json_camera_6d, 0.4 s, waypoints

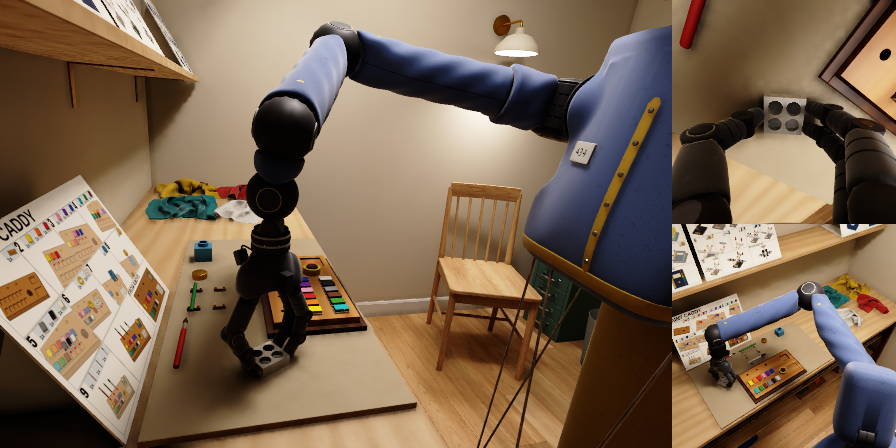R -115 207 646, -8 95 29, 70 -16 70, 50, tips 0 -37 177, 15 36 178, -15 36 178. Base. Camera 1237, 8 -95 -30
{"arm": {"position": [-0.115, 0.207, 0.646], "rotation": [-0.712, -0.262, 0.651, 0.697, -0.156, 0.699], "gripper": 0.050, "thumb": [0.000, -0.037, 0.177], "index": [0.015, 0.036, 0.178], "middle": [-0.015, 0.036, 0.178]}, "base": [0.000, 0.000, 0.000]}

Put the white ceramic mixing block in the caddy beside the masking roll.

{"arm": {"position": [-0.114, 0.201, 0.644], "rotation": [-0.712, -0.262, 0.651, 0.697, -0.157, 0.699], "gripper": 0.034, "thumb": [0.000, -0.024, 0.173], "index": [0.015, 0.025, 0.176], "middle": [-0.015, 0.025, 0.176]}, "base": [0.000, 0.000, 0.000]}
